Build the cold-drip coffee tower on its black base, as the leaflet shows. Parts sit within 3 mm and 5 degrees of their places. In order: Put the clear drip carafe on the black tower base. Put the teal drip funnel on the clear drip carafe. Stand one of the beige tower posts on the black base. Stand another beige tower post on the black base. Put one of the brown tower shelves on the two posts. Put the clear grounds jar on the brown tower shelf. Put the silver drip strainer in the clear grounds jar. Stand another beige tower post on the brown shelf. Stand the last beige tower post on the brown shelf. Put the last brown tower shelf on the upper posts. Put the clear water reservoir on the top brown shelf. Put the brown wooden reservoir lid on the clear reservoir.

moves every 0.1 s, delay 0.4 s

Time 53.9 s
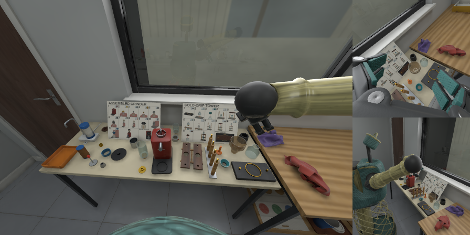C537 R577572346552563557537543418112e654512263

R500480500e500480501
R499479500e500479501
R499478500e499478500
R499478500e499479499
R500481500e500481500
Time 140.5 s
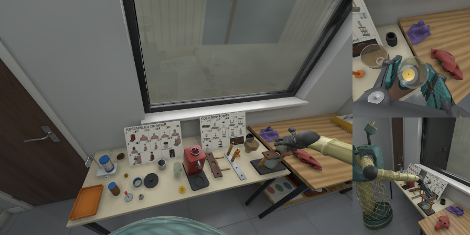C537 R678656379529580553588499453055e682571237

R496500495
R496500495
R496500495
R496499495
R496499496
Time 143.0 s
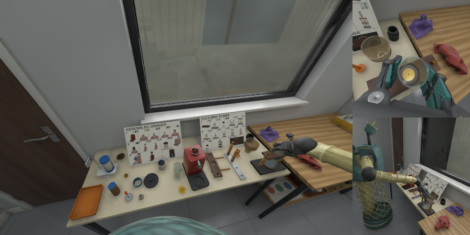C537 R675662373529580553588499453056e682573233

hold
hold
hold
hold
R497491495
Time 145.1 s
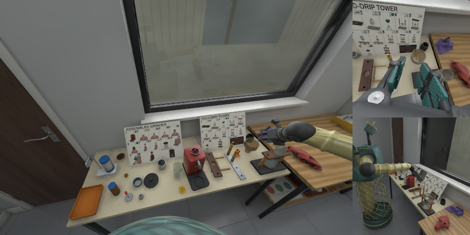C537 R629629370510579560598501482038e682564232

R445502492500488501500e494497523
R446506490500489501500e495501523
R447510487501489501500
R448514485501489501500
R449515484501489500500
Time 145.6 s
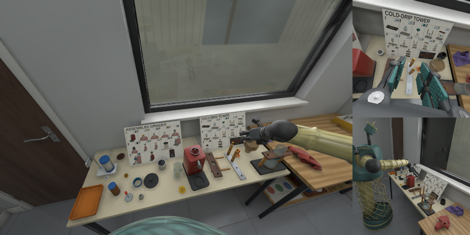C537 R599626368497578562600502503038e679559243

R449516485500489500500
R449516485500489501500
R449516484500489501500
R450515484501489501500e486510534
R449516484501489501500e483513537
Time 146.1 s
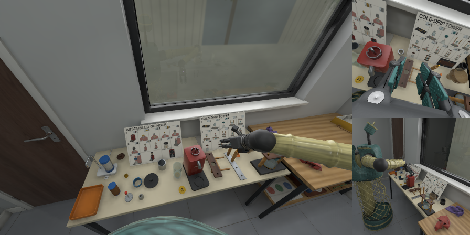C537 R571632361484577562597501523038e675559257

R449516484501489501500e481513538
R449515484500489500500e479512540
R449516484500489500500
R449516484501489501500
R449516484501489501500
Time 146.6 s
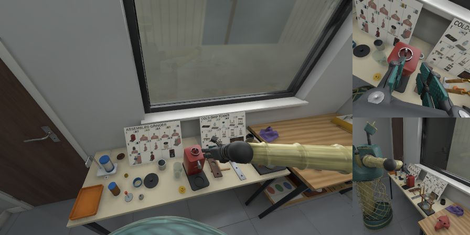C537 R543641352472576558591502542038e668563276

R450515484501489501500
R450515484501489501500
R450515484500489501500
R449516484500489500500
R449515485501490500500
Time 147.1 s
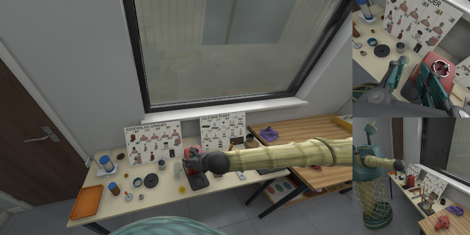C537 R515650344460576552580502560038e654570299

R450515484501490501500
R450515483501489501500e460523528
R450516483501489501500
R450516484500489501500
R450516485500489500500
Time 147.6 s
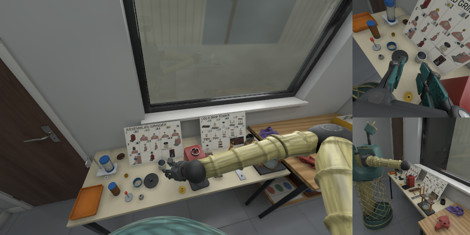C537 R488658336450575544567501574038e633579320

R450515484501489500500
R450515483501490501500
R452515484500490501500
R455514486500490500500
R462514490501492500500
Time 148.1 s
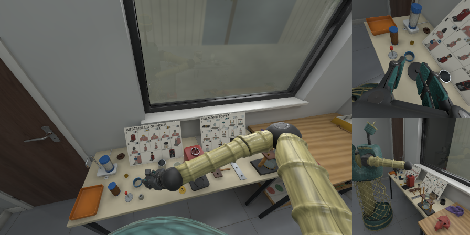C537 R460667327442574533550501586038e608590334

R471514494501495501500
R482512499
R490509502500499500500
R495505501
hold
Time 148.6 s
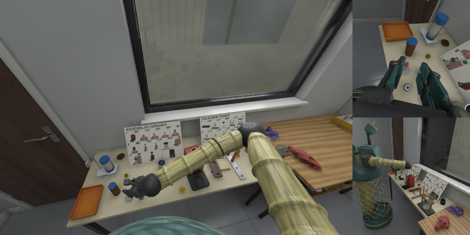C537 R437675320437574524535500594038e583596342

hold
hold
hold
hold
R501500500
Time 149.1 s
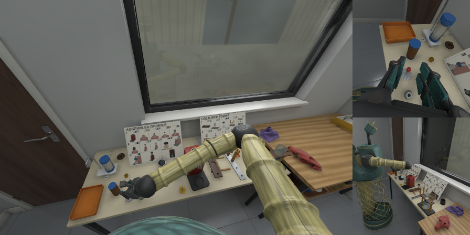C537 R432679320436574523534500594038e577599343

hold
hold
hold
R495508501
R490515502
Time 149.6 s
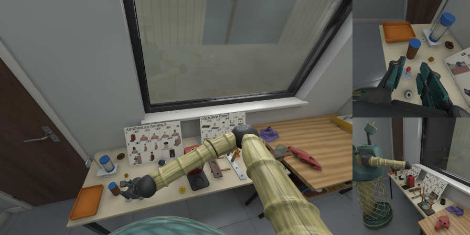C537 R433679320436574523534500594038e577599343

R487519504
R486518505
R488514503
R492509502
hold
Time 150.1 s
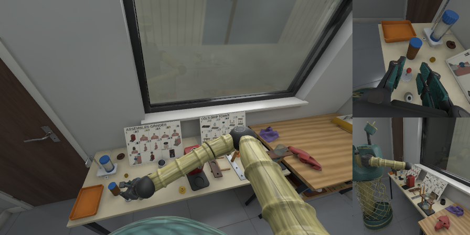C537 R430683321436574523534500594038e575602343

R499501500
hold
hold
R500499500500500500470
hold
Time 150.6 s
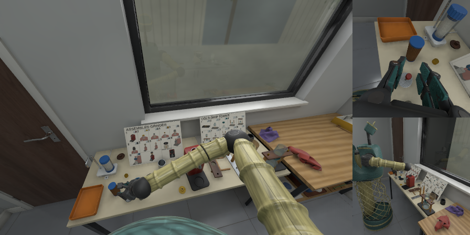C537 R425689323436574523534500594038e570607343

R500500500
hold
hold
hold
R500500500500500500494
hold
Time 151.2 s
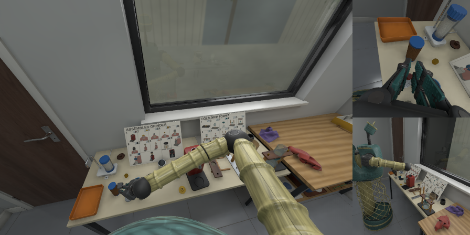C537 R425688323436574523534500594013e570607343

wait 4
R501491500
R504481501500501500500
R514475505500504500500
R526475509500507500500
R536475513500509500500
R542475515500510500500
R543475515500510500500
R543475515500511500500
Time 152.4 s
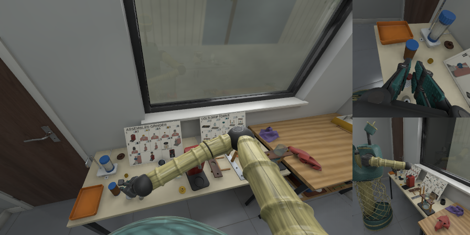C537 R430680324437574526538500593013e574603343

R544476516500512500500
R544476516500511500500
R544475516500511499500
R544476516500511499500
R544476516500512500500
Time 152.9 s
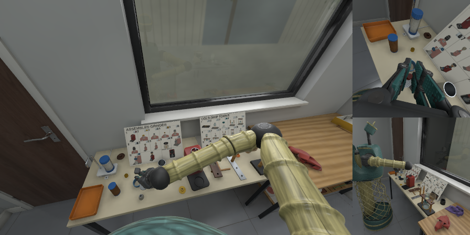C537 R455665333444573538557500582013e600592338

R544476516500512500500
R544475516500511499500
R544475516500511499500e537481475
R544475516500511500500e536482473
R544475516500511500500e535478472
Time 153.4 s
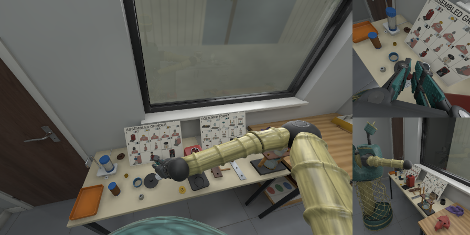C537 R477653340452573548571500570013e618584330

R544474516500512500500e530477472
R544477515500512499500e529482471
R544475516500511499500
R544477516500511500500
R545479516500512500500
